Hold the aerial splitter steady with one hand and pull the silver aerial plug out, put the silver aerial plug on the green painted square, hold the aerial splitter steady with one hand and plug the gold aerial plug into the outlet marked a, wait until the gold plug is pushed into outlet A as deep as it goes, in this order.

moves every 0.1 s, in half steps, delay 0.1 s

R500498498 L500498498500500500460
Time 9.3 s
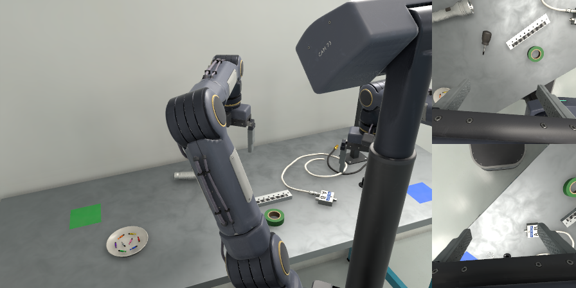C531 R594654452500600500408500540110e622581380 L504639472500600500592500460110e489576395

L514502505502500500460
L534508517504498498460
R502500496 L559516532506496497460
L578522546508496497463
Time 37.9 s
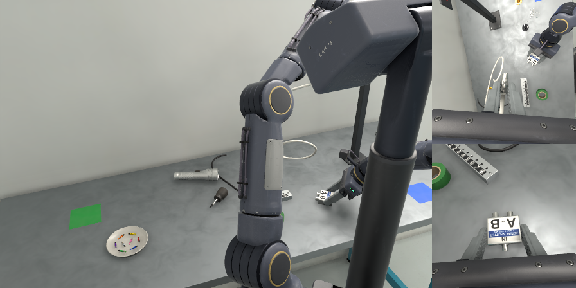C531 R582701487441577525539500592054e630610409 L574605498509595530505529405012e524585427

hold
hold
hold
hold
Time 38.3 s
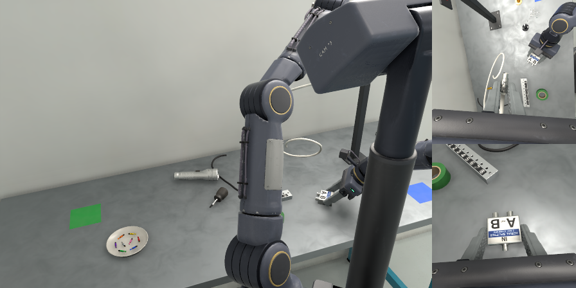C531 R582701487441577525539500592054e630610409 L574605498509595530505529405012e524585427

hold
hold
hold
hold
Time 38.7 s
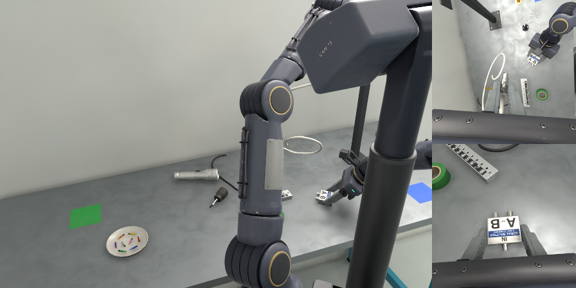C531 R582701487441577525539500592054e630610409 L574605498509595530505529405012e524585427

hold
hold
hold
hold
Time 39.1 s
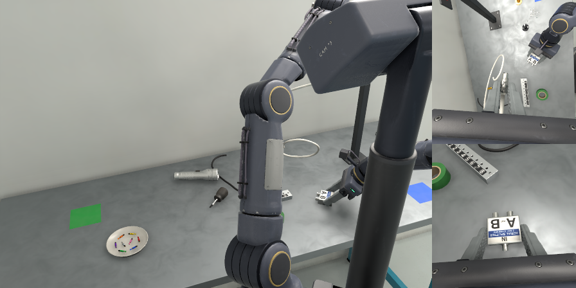C531 R582701487441577525539500592054e630610409 L574605498509595530505529405012e524585427

hold
hold
hold
hold
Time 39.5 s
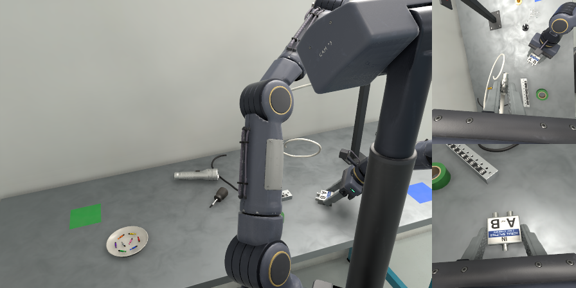C531 R582701487441577525539500592054e630610409 L574605498509595530505529405012e524585427

hold
hold
hold
hold
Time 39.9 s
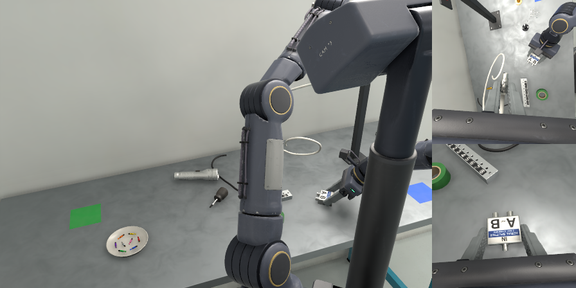C531 R582701487441577525539500592054e630610409 L574605498509595530505529405012e524585427

hold
hold
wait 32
L475494489500496500500
L448488481502490500500
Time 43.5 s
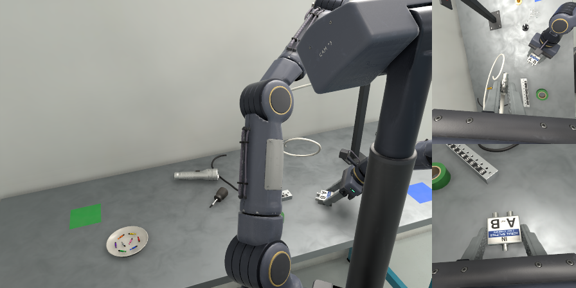C531 R582701487441577525539500592054e630610409 L574605498509595530505529405012e524585427

L421482470502482498500
L409480465502480498500
L401478464502478498500
L397478464502478500500
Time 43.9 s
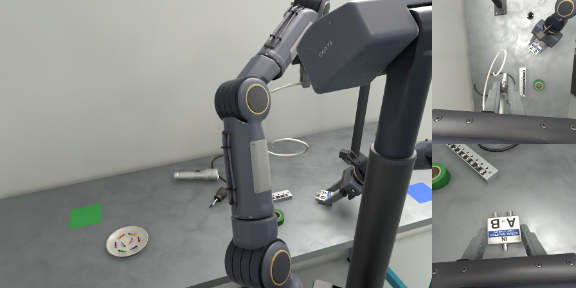C531 R582701487441577525539500592054e630610409 L553601491506594533520531407012e507579415

L397478462502478500500
L399478462502478500500
L399478464502478500500
L401478464502478500500
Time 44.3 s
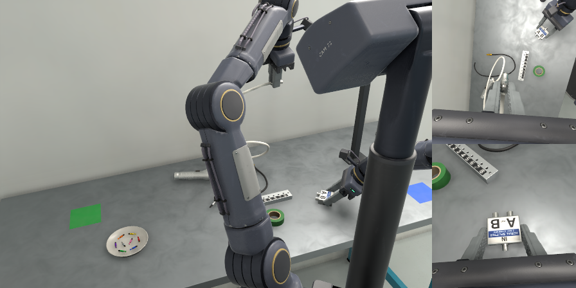C531 R582701487441577525539500592054e630610409 L534597485501594535534532411012e497577406

L399476462502478500500
L401478462502478500500
L399478464502478500500
L401478464502478500500
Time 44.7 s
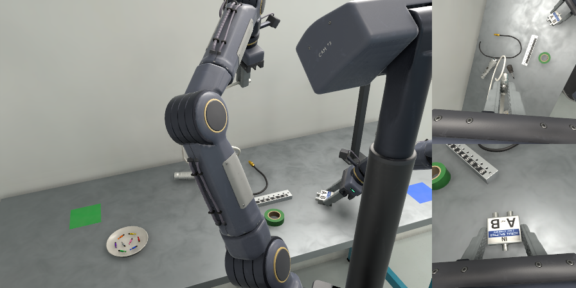C531 R582701487441577525539500592054e630610409 L508592477496593536550533420012e487576392

L399480464504476500500
L401482464504476500500
L399484466502476500500
L396490470502476502500
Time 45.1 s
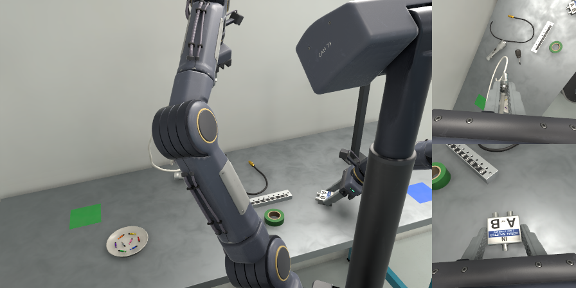C531 R582701487441577525539500592054e630610409 L489589471491593537562534429012e484577385

L394496471502474502500
L396502474502472500500
L398508478502472500500
L397512482502472502500
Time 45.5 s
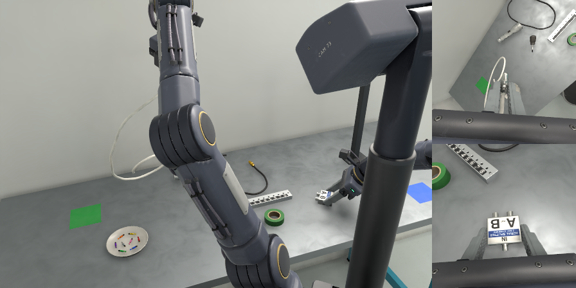C531 R582701487441577525539500592054e630610409 L463589465483592535576535445012e484577379

L397518484502470502500
L399524486502468500500
L398530490500468500500
L398534492500468500500
